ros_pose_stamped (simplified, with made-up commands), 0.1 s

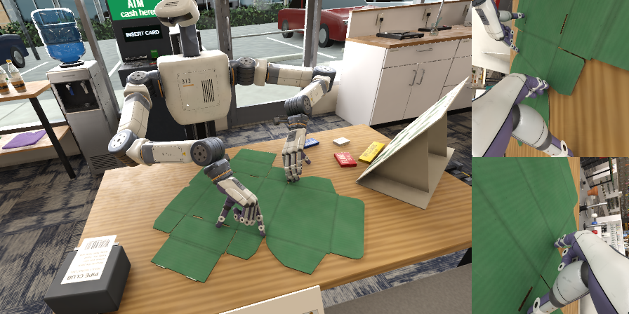R 719 -17 14, 37 -28 -89, 53 85 -5, 74, tips 15 -12 123, 15 109 122, 6 43 74, -10 40 67, -21 39 60. L 538 258 15, 36 28 -89, -53 85 5, 96, tips 15 12 123, 21 -110 123, 4 -107 125, -13 -107 122, -28 -104 102. Base. Camera 1178 -124 528, -83 20 -53, 28 96 -7
right_pose: {position: {x: 0.7188, y: -0.0168, z: 0.0143}, orientation: {x: 0.263, y: 0.935, z: -0.089, w: 0.221}}
right_gripper: {position: 0.0735}
right_thumb: {thumb_x: 0.0151, thumb_y: -0.0123, thumb_z: 0.1230}
right_index: {index_x: 0.0149, index_y: 0.1091, index_z: 0.1222}
right_middle: {middle_x: 0.0060, middle_y: 0.0433, middle_z: 0.0744}
right_ring: {ring_x: -0.0099, ring_y: 0.0397, ring_z: 0.0667}
right_little: {little_x: -0.0212, little_y: 0.0386, little_z: 0.0599}
left_pose: {position: {x: 0.5377, y: 0.2575, z: 0.0151}, orientation: {x: -0.261, y: 0.936, z: 0.088, w: 0.219}}
left_gripper: {position: 0.0960}
left_thumb: {thumb_x: 0.0151, thumb_y: 0.0120, thumb_z: 0.1231}
left_index: {index_x: 0.0208, index_y: -0.1097, index_z: 0.1226}
left_middle: {middle_x: 0.0037, middle_y: -0.1074, middle_z: 0.1250}
left_ring: {ring_x: -0.0125, ring_y: -0.1069, ring_z: 0.1215}
left_little: {little_x: -0.0281, little_y: -0.1044, little_z: 0.1022}
base: {forward: 0.0000, left: 0.0000, turn_left: 0.000}

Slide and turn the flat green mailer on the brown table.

right_pose: {position: {x: 0.6957, y: -0.0291, z: 0.0123}, orientation: {x: 0.260, y: 0.936, z: -0.092, w: 0.217}}
right_gripper: {position: 0.0717}
right_thumb: {thumb_x: 0.0149, thumb_y: -0.0120, thumb_z: 0.1231}
right_index: {index_x: 0.0179, index_y: 0.1041, index_z: 0.1242}
right_middle: {middle_x: 0.0065, middle_y: 0.0431, middle_z: 0.0739}
right_ring: {ring_x: -0.0100, ring_y: 0.0399, ring_z: 0.0671}
right_little: {little_x: -0.0211, little_y: 0.0386, little_z: 0.0598}
left_pose: {position: {x: 0.5256, y: 0.2565, z: 0.0131}, orientation: {x: -0.259, y: 0.937, z: 0.093, w: 0.216}}
left_index: {index_x: 0.0229, index_y: -0.1101, index_z: 0.1227}
left_middle: {middle_x: 0.0040, middle_y: -0.1062, middle_z: 0.1253}
base: {forward: 0.0000, left: 0.0002, turn_left: 0.000}
